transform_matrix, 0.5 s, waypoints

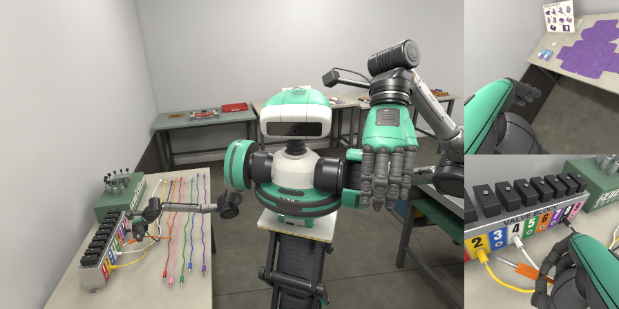R 206 -672 941, 36 -7 -93, -39 -92 -8, 0, tips 17 37 106, 19 54 108, 7 45 63, -10 43 56, -22 42 51. L 406 223 1500, 0 0 -100, -100 0 0, 96, tips 15 12 123, 21 -106 124, 4 -106 125, -13 -107 122, -28 -104 102. Base. Camera 887 200 1766, -81 -42 -40, -42 90 -9
right matrix: 0.847 -0.395 0.355 0.206 -0.397 -0.915 -0.070 -0.672 0.353 -0.082 -0.932 0.941; gripper: 0.000; thumb: 0.017 0.037 0.106; index: 0.019 0.054 0.108; middle: 0.007 0.045 0.063; ring: -0.010 0.043 0.056; little: -0.022 0.042 0.051
left matrix: 0.001 -1.000 -0.003 0.406 -1.000 -0.001 0.000 0.223 0.000 0.003 -1.000 1.500; gripper: 0.096; thumb: 0.015 0.012 0.123; index: 0.021 -0.106 0.124; middle: 0.004 -0.106 0.125; ring: -0.013 -0.107 0.122; little: -0.028 -0.104 0.102
base: 0.000 0.000 0.000

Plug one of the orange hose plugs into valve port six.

right matrix: 0.495 -0.825 0.273 0.140 -0.808 -0.552 -0.204 -0.744 0.319 -0.120 -0.940 0.891; thumb: 0.020 0.052 0.098; index: 0.022 0.040 0.099; middle: 0.007 0.045 0.062; ring: -0.010 0.043 0.055; little: -0.021 0.041 0.051
